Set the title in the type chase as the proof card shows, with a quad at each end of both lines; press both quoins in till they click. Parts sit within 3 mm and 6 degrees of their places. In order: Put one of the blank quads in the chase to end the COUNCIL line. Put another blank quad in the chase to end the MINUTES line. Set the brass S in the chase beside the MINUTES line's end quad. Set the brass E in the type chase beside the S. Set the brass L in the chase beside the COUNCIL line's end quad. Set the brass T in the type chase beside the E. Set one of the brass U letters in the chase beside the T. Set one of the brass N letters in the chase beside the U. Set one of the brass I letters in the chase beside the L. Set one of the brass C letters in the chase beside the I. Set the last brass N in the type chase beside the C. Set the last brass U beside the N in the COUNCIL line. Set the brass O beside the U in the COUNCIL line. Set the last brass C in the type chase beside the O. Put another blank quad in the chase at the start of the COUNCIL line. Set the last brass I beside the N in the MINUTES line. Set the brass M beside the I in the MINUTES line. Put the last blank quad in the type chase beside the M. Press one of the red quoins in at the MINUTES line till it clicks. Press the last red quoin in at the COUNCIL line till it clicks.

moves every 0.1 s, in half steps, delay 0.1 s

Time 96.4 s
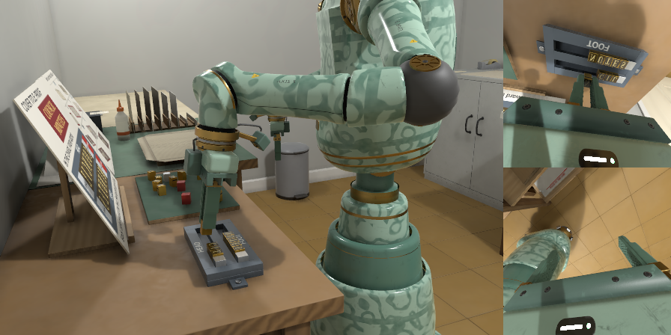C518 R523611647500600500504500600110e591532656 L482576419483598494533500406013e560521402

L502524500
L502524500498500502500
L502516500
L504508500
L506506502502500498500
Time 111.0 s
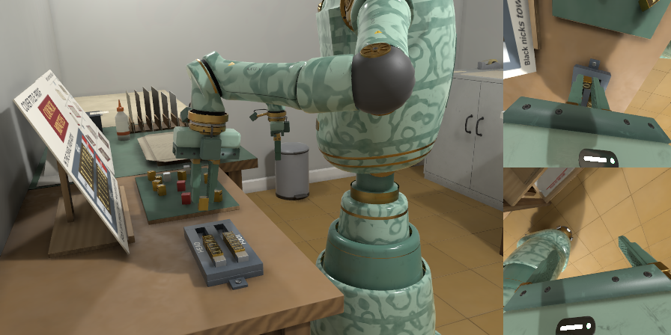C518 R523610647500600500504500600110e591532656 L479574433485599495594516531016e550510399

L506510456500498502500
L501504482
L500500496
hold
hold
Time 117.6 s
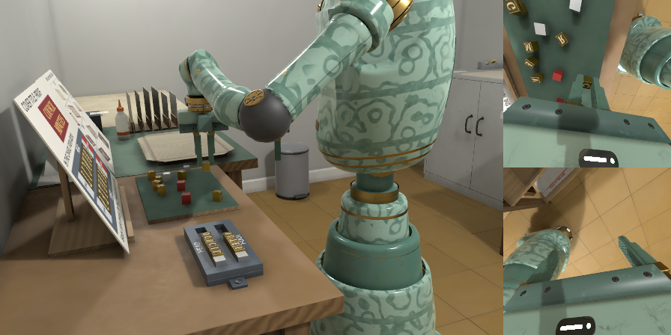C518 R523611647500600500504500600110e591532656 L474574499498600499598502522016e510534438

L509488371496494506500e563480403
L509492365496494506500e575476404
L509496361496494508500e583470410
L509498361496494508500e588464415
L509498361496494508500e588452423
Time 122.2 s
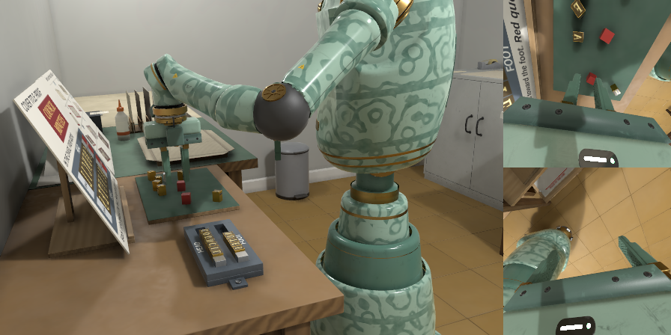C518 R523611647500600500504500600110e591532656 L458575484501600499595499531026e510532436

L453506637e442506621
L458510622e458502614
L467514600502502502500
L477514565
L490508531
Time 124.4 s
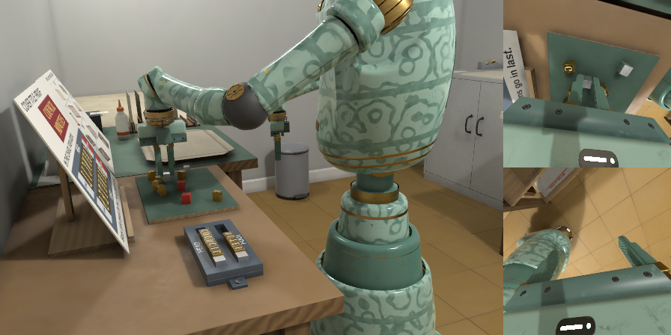C518 R523611647500600500504500600110e591532656 L447584514500600500596500530016e499534465

L502466500
L504462494
L505468486
L516474455500500502500
L528478420498498506500
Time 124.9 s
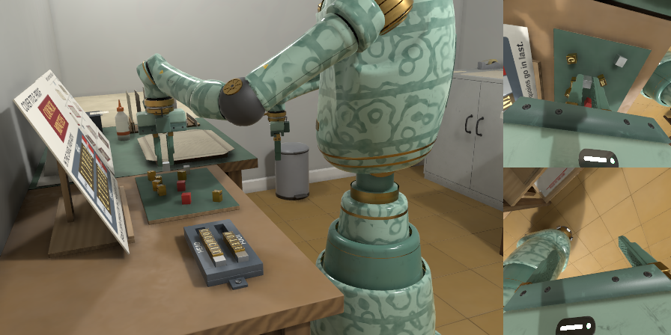C518 R523611647500600500504500600110e591532656 L449575510499600500595501530016e499531459

L540486386498498506500e542508390
L549490365498498506500e560504377
L553494357496498506500e574496374
L552496353496498506500e584486379
L552498355496498504500e594478389
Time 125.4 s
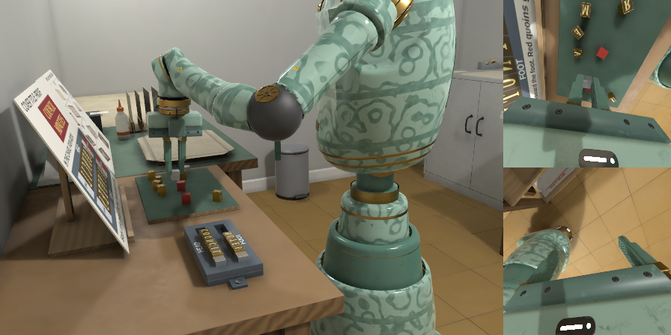C518 R523611647500600500504500600110e591532656 L462572475492600498595509531016e516531427

L552500353496500506500e603468396
L552506353496500506500
L551512359496498506500
L540514382496498506500
L529514412498500506500
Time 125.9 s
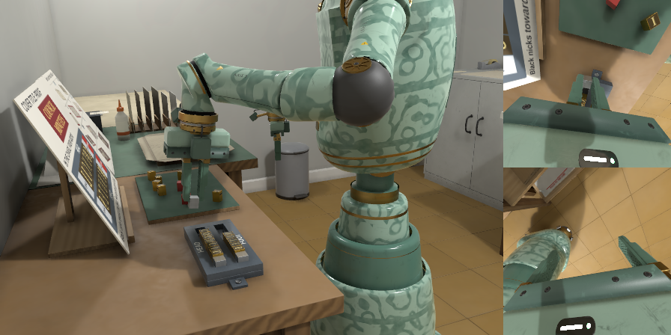C518 R523610647500600500504500600110e591531656 L475574438485599495593516532016e544518403

L517510449
L507504480
L502502496498498500500
L502500500
hold
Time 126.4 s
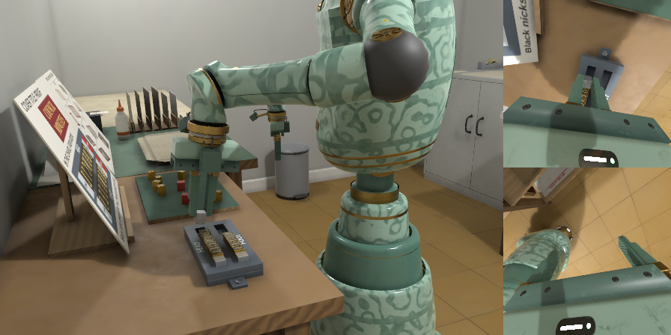C518 R523611647500600500504500600110e591532656 L477576431484598494593517532016e549512400

hold
hold
L502512498
L502524496498500500500
L502524496
L502518500
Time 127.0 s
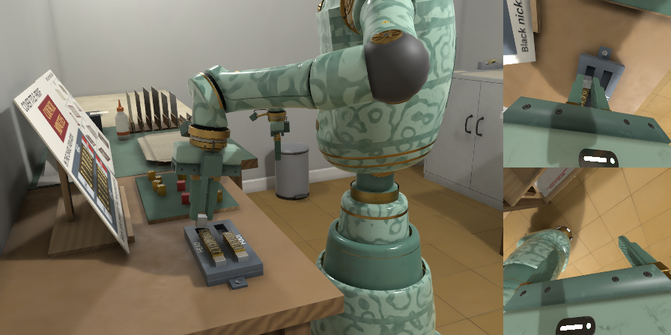C518 R523611647500600500504500600110e591532656 L478579431484598493593517532016e549514400

L504510502
L506504502500500498500
L502506500503500486500
L500510498509500476500
L500510498509500478500
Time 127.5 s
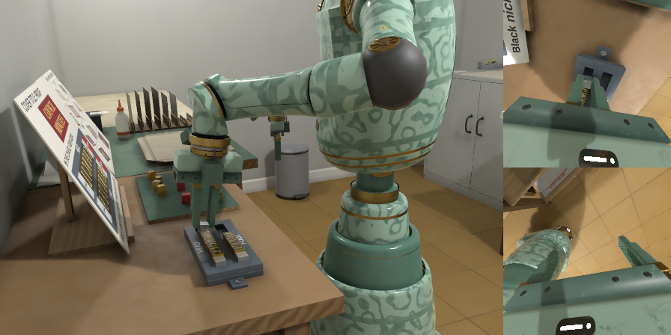C518 R523611647500600500504500600110e591531656 L478582431491599495594510532016e546517402

L500506496505500486500
L502504496502500494500
L502502494
L502502496
hold
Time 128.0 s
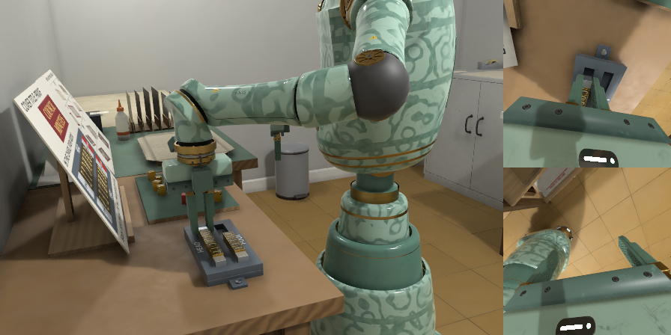C518 R523611647500600500504500600110e591531656 L478583430500600499594500533016e544519403

hold
L500500498500500498510
hold
hold
hold
L502492502
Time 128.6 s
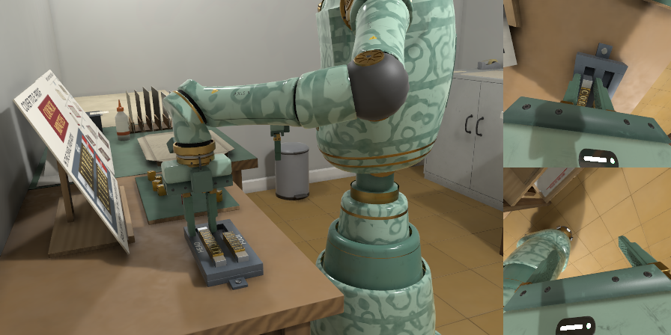C518 R523611647500600500504500600110e591532656 L478584429501600499594499533026e544519403

L502480502
L501470510500506502500
L501472528500516500500
L505478564500530500500
L509484604502544500500e469538528
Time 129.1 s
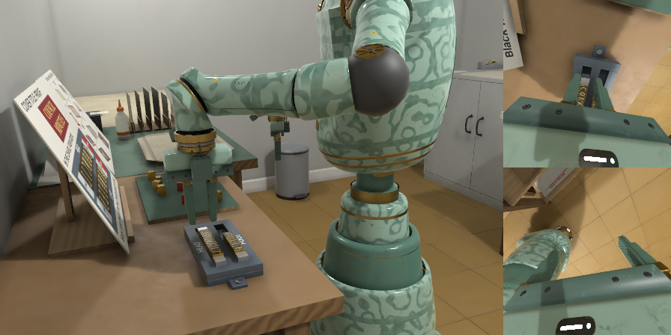C518 R523610647500600500504500600110e591531656 L479578434501600499597500525026e542518404

L513492632502554500500
L514500645500556500500
L513504636500554500500
L510508610502548500500
L508508572502534500500
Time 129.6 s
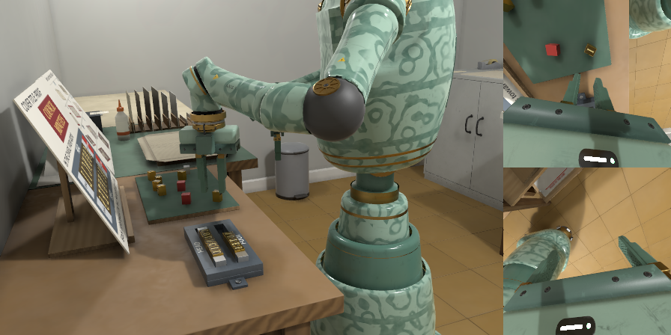C518 R523611647500600500504500600110e591531656 L481577469500600499597500475026e528532418

L504506534502518500500e489520523
L503502512e499512510
hold
L500500500500500500500
hold
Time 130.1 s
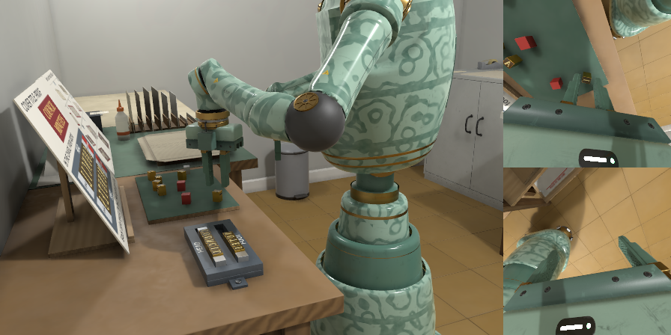C518 R523611647500600500504500600110e591532656 L482579476500600500593500464026e526534421

hold
hold
L502508498500498500500
L502516498
L500518500500498500500
L500518500
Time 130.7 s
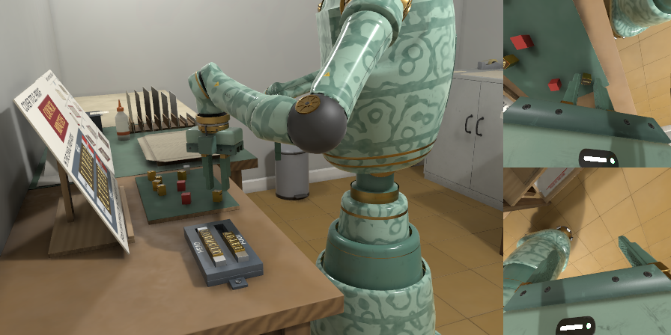C518 R523611647500600500504500600110e591532656 L482581476501600500594499465026e527536421

L500514500
L500508500500500500474
hold
hold
hold
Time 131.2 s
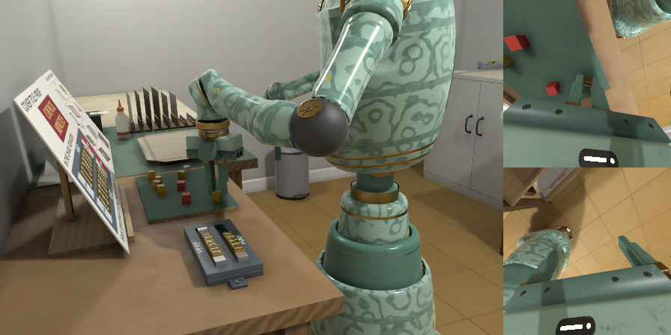C518 R523611647500600500504500600110e591532656 L482584476501600500594499465016e528537422

L500496500
L500482500
L500468500
L502464496500498500500
L503466486500494502500
L506472458498480504500
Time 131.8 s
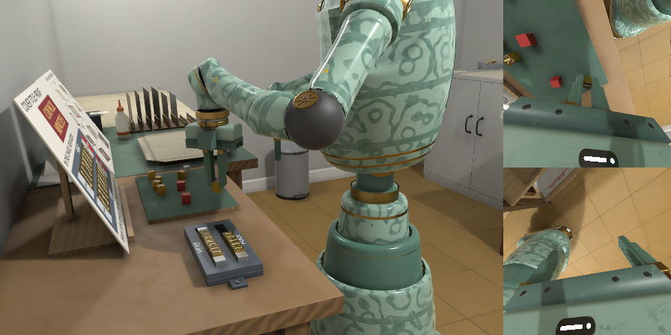C518 R523611647500600500504500600110e591532656 L482576475500600500594500467016e526532419

L508478425498466508500e545466450
L513486395499458510500e575454432
L517492373499454512500e590432425
L517498367499452512500
L515504371501452512500
